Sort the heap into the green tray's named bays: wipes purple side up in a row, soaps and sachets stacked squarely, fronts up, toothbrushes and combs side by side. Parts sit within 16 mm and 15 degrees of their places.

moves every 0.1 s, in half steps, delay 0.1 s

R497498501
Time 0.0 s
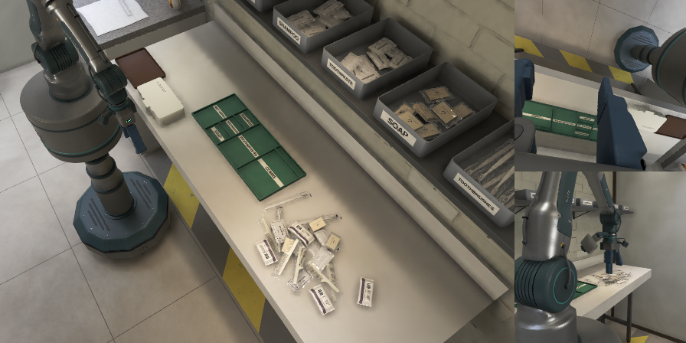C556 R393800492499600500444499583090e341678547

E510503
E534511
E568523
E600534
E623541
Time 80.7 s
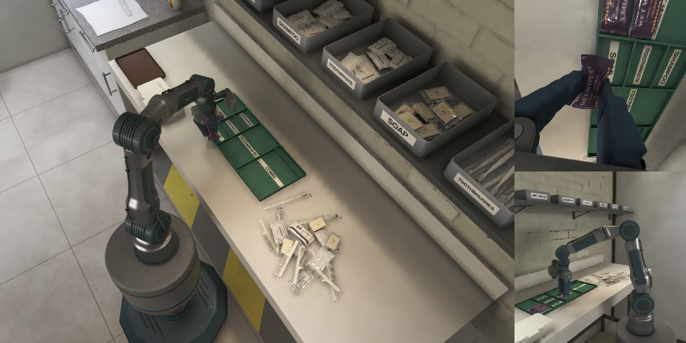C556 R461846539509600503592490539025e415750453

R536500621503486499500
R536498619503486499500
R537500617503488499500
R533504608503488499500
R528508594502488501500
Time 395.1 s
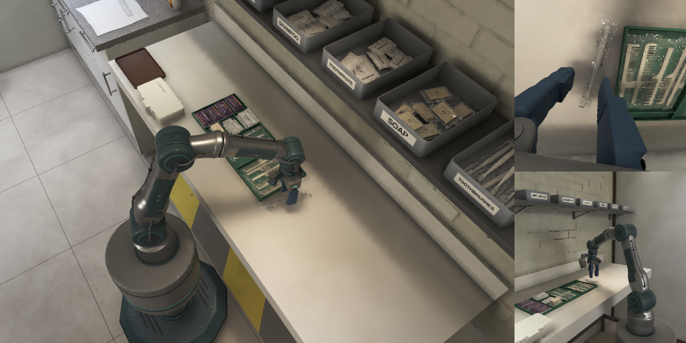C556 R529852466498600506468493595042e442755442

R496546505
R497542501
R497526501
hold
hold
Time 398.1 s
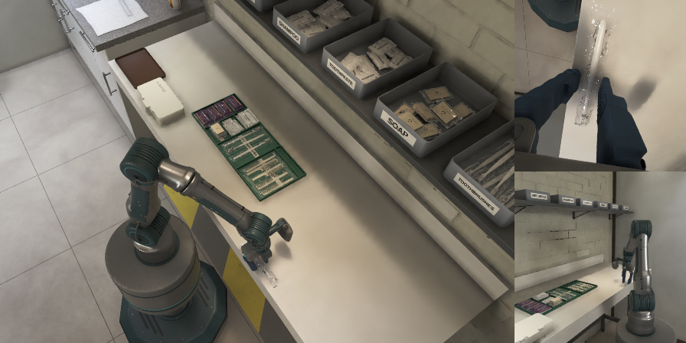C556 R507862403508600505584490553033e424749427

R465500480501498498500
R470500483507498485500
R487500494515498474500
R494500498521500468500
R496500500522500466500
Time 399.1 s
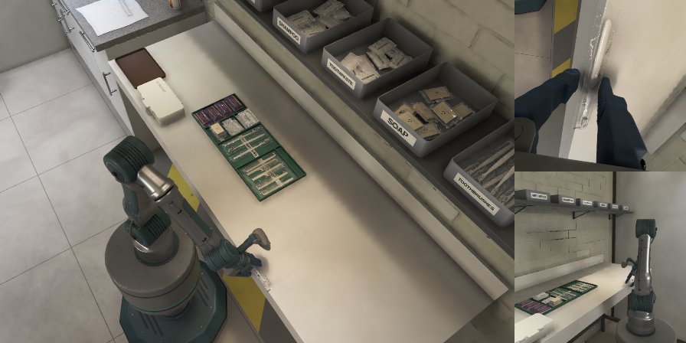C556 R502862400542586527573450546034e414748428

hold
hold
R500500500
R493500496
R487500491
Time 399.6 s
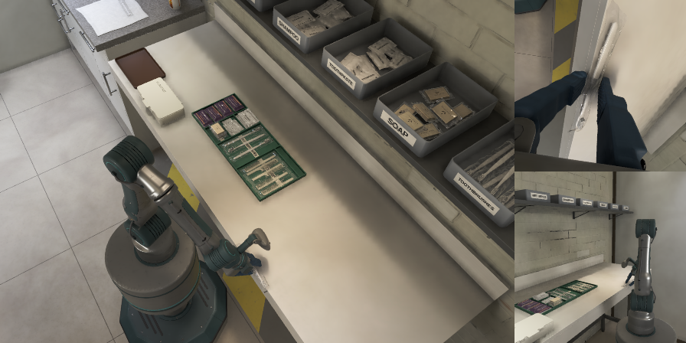C556 R502862400542587527573450546022e414748428

R488500492
R493500496499498502479
hold
hold
R497500501
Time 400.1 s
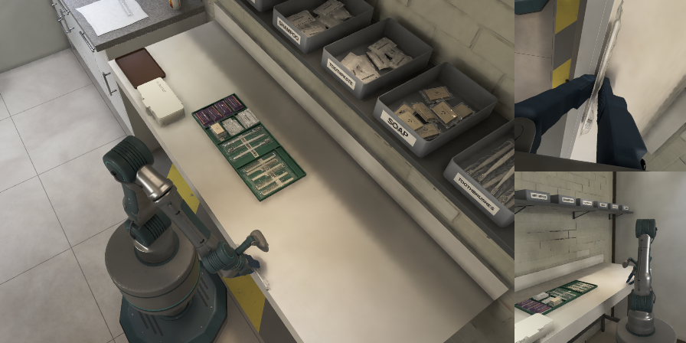C556 R500862399542587527573450547006e413748428

hold
hold
R505466510493500510500
R512434522487498520500
R521414552483494522500
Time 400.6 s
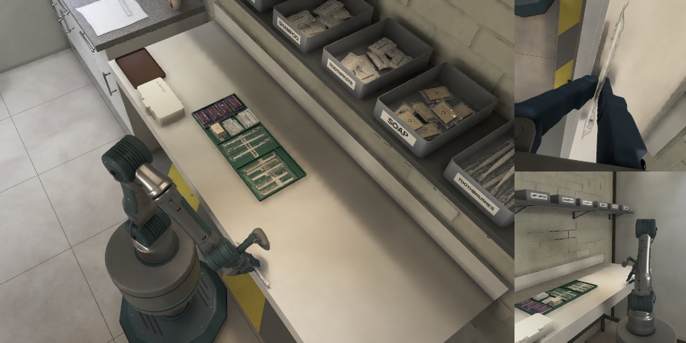C556 R501858400538589525575455548006e412748429

R523424582485486519500
R514452608491470511500
R501480623498458503500
R491496632504450498500
R489502633507448498500
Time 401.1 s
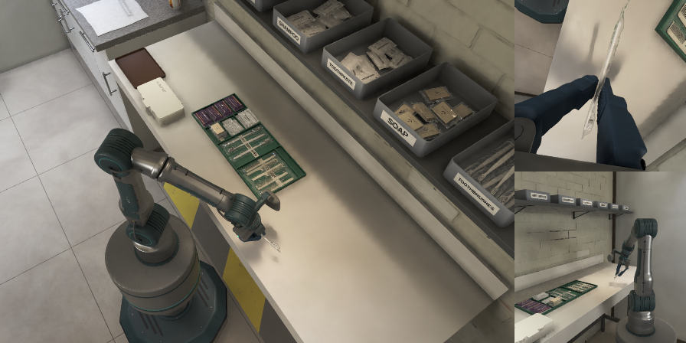C556 R505845424522595521566470569006e406748434

R489502634507448499500
R490504633504448499500
R490502632504448500500
R489502631506448499500
R490502631506446500500
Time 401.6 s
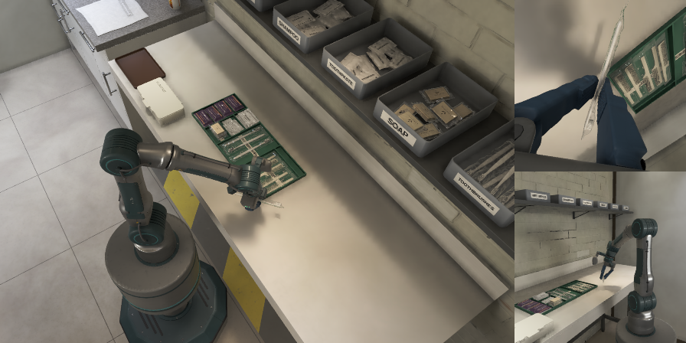C556 R503846458510595530528468590006e408748434

R489502633506446500500
R489504633506448501500
R488504633508448499500
R490502632508448500500
R490502630506448501500
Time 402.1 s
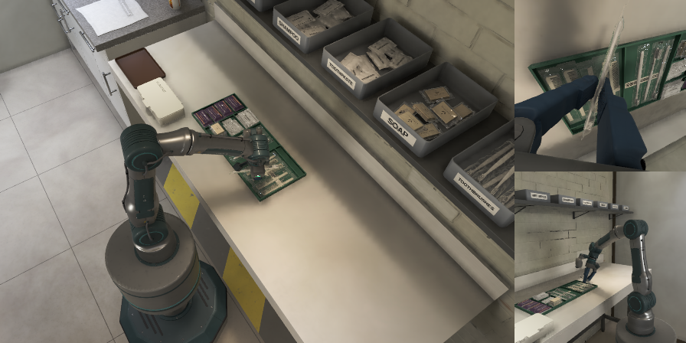C556 R500848492495594534484466593006e420749439

R491504627506450501500
R490506618506454502500
R492518588506466502500
R495532554504480500500
R498542522504492500500
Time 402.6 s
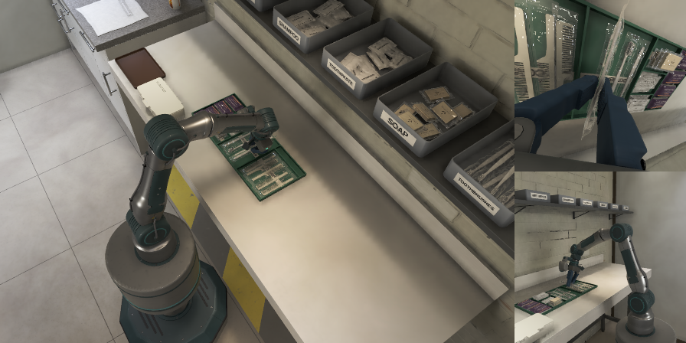C556 R499851520481593531452464580006e435754452

R499542506
R500528500
hold
hold
hold
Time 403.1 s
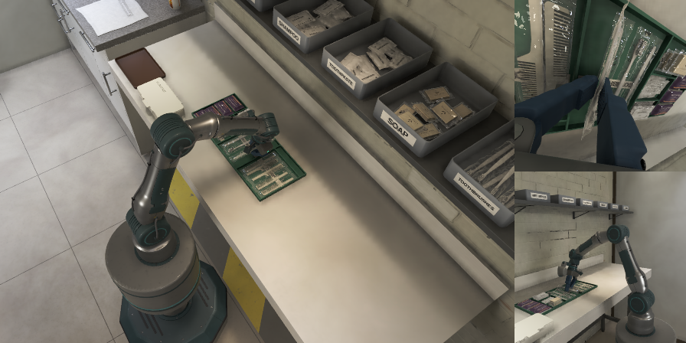C556 R499858522480593532450462578006e439756455

hold
hold
R499498497
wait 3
R498498499500498500510
R498498499500498500508
hold
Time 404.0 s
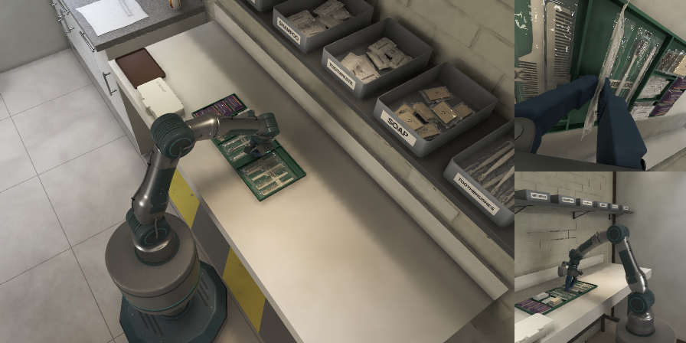C556 R499858521480593532450462578006e439756455

R499494497
R502484494
R504472491
R506460487498500499500
R508452484493500496500
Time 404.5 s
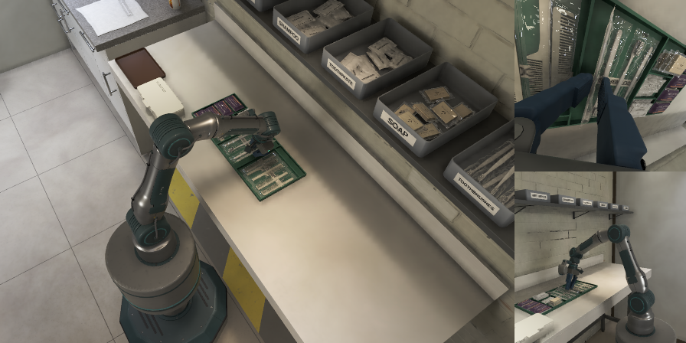C556 R500855520480593532450463578014e439755454

R506446483477500485500
R507444485460500474500
R505450492456500472500
R504462493463500476500
R503478495478500486500
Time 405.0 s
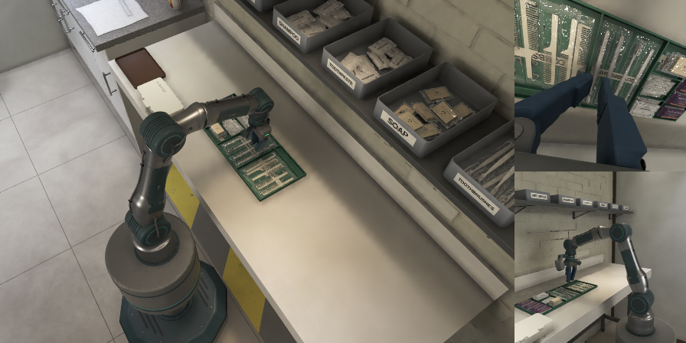C556 R502842517496600506446493584014e433753455

hold
hold
hold
hold
hold
R491486496500522500531
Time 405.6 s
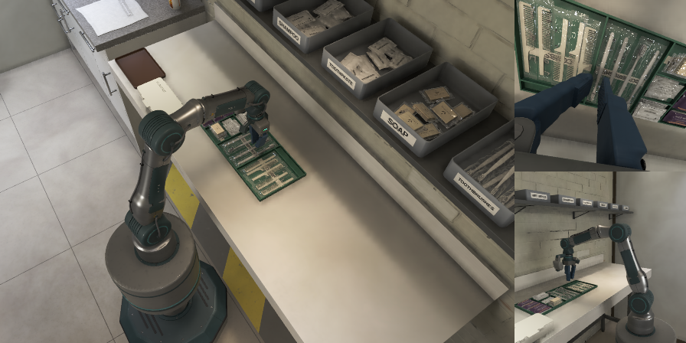C556 R502840517500600500446500584014e432753456

R484472495500548500500
R479458492502566501500
R477452492501576503500
R475450493499582502500
R475450492500584500500
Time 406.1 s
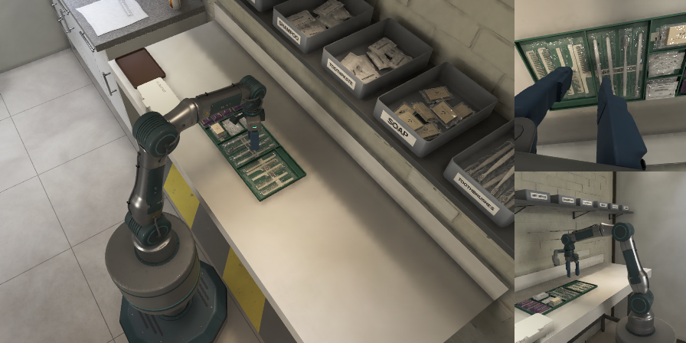C556 R498832515500600500493500600045e428752454

R474450492500582500500
R474450490500582502500
R476450491501582502500
R478452491500580500500
R480458492500568500500
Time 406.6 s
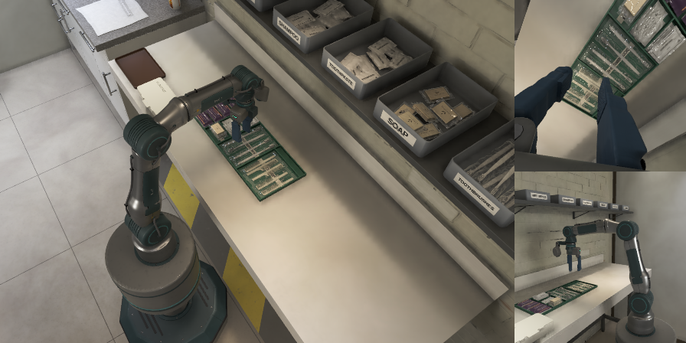C556 R492819514500600500563500577045e423750450

R483468494500552500500
R491482498500528500500
hold
R498498499
hold
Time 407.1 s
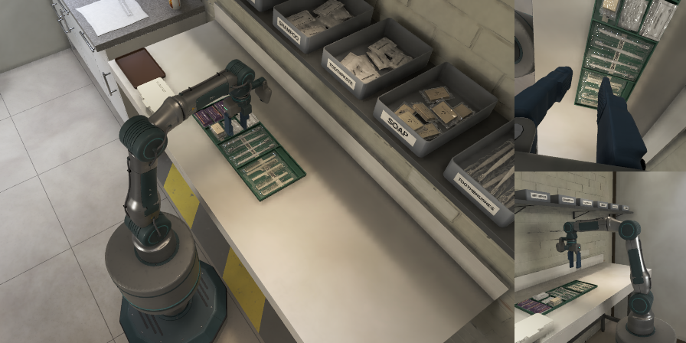C556 R490814513500600500584500554045e420750448

hold
hold
hold
hold
hold
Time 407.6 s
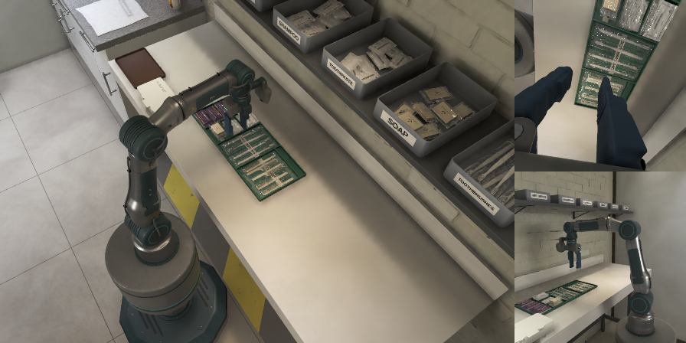C556 R490814513500600500584500554045e420750448

hold
hold
hold
hold
hold
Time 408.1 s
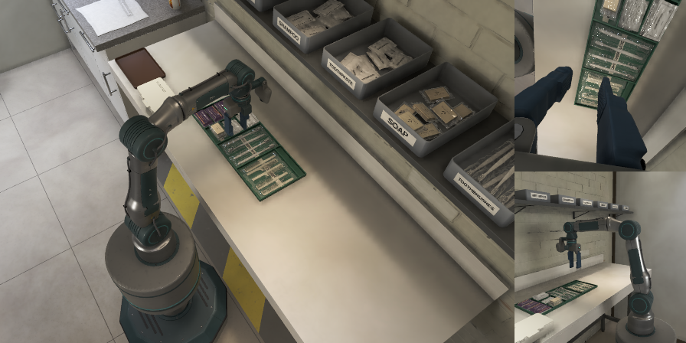C556 R490814513500600500584500554045e420750448

done
